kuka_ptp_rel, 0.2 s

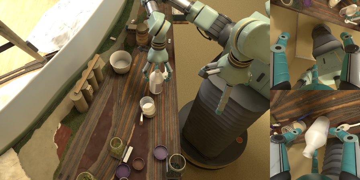R joints -36 100 50 141 -104 84 50, 344 -293 1075, 27 26 -93, -94 29 -19, 86, tips 0 -50 147, 45 26 147, -45 26 147. L joints 140 9 -91 78 -92 134 -64, 364 -5 1358, 0 0 -100, 0 -100 0, 142, tips 0 82 147, 71 -41 147, -71 -41 147. Torso joints 394. Camera 801 89 2031, -31 -37 -88, -73 69 -3

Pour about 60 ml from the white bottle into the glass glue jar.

R: PTP_REL {A1 -0.39, A2 -0.17, A3 -0.62, A4 0.23, A5 -0.67, A6 -0.65, A7 0.32}
R: GRIP(78.1)
R: SET_thumb({thumb_x 0.0, thumb_y 1.6, thumb_z 0.0})
R: SET_index({index_x -1.2, index_y -1.0, index_z 0.0})
R: SET_middle({middle_x 1.2, middle_y -1.0, middle_z 0.0})
